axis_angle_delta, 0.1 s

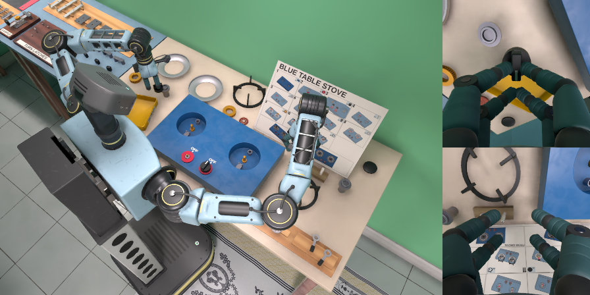R 501 -319 167, 0 0 -100, -18 98 0, 36, tips 19 -26 131, 19 26 131, -19 26 131, -19 -26 131. L 342 281 133, 0 1 -100, -42 -91 -1, 7, tips 19 11 131, 19 -11 131, -19 -5 130, -19 6 130. Base. Camera -67 -586 1120, 34 40 -85, 72 -69 -3

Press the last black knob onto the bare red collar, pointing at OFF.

right position: 0.0 0.0 0.0; gripper: 3.6; thumb: 0.0 -0.1 0.0; index: 0.0 0.0 0.0; middle: 0.0 0.0 0.0; ring: 0.0 0.0 0.0
left position: -1.3 -5.3 0.8; rotation: -0.01 0.02 -1.00 26.0; gripper: 0.0; thumb: 0.0 -1.0 -0.4; index: 0.0 1.7 -0.8; middle: 0.0 1.4 -0.7; ring: 0.0 -1.3 -0.7
